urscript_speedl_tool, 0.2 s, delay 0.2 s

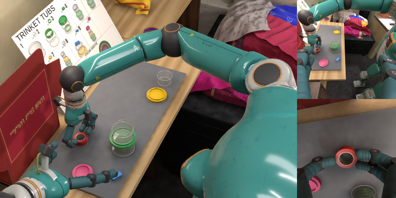R -200 1025 889, -1 100 -1, 49 2 87, 34, tips 0 -27 130, 12 23 131, -12 24 131. L -138 743 577, 45 43 79, 88 -7 -47, 126, tips 0 75 145, 12 -74 147, -12 -74 147. Base. Camera 1048, 0 70 72, 100 -1 0

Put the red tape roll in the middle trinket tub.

speedl(in_tool([0.000, 0.000, -0.028, 0.00, 0.00, 0.00]), a=5) # right
rq_move(217) # right
set_thumb([0.000, 0.000, 0.000]) # right
set_index([0.000, 0.000, 0.000]) # right
set_middle([0.000, 0.000, 0.000]) # right
speedl(in_tool([0.000, 0.000, 0.000, 0.00, 0.00, 0.00]), a=5) # left
rq_move(0) # left
set_thumb([0.000, 0.000, 0.000]) # left
set_index([0.000, 0.000, 0.000]) # left
set_middle([0.000, 0.000, 0.000]) # left
set_base([0.000, 0.000, 0.00])
